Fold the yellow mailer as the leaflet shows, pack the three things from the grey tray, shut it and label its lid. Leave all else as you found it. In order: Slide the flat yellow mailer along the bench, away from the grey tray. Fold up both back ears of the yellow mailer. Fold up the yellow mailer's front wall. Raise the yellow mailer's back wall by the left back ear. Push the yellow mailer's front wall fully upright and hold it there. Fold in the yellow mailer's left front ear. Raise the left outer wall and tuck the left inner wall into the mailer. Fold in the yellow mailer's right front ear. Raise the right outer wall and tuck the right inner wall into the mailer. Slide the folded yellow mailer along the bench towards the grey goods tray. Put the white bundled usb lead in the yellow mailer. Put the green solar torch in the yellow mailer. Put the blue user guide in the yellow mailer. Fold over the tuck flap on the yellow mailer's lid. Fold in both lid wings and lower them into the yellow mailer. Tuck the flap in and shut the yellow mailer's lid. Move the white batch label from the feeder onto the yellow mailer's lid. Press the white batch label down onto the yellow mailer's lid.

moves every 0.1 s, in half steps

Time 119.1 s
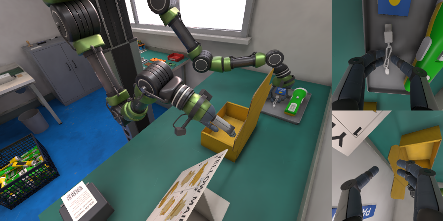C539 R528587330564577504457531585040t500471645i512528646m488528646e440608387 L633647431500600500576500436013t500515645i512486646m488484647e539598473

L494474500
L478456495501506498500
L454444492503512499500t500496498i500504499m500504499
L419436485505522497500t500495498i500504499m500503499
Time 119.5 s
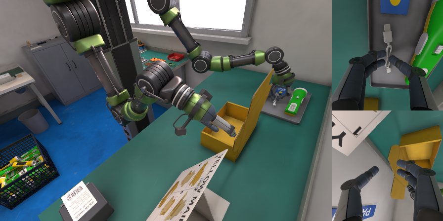C539 R529587330564577504457531585040t500471645i512528646m488528646e440608387 L630642430500600500575500434005t500511644i512489645m488488645e537599474

L389434480507530498500
L367436475508536496500
L358436470508540494500
L358438464506540494500
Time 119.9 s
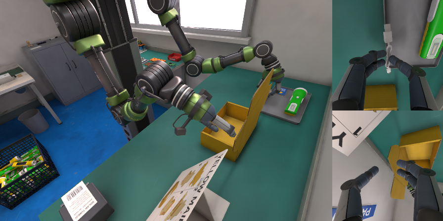C539 R528587330564577504457531585040t500471645i512528646m488528646e440608387 L612631426503600504562501422005t500511644i512489645m488488645e526605474

L359440454504540495500
L366444439502538494500
L370448426501536496500
L377456411501534498500
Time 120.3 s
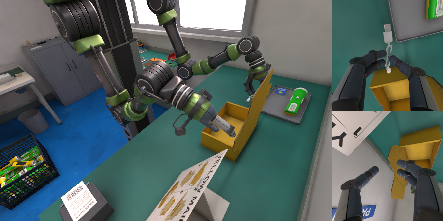C539 R528587330564577504457531585040t500471645i512528646m488528646e440608387 L591622418508600505545500410005t500511644i512489645m488488645e516609474

L382468402500530500500
L386486395499528502500
L389504394501524503500
L394532397505518506500
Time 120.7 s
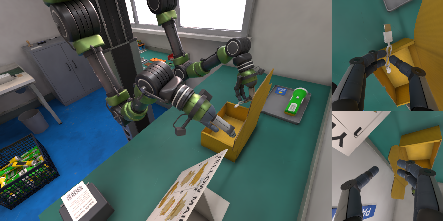C539 R528587330564577504457531585040t500471645i512528646m488528646e440608387 L573619401509600504530501405005t500511644i512489645m488488645e512609470

L401560408510510509500
L413592429512496516500
L428610450514486521500
L450604474511482518500
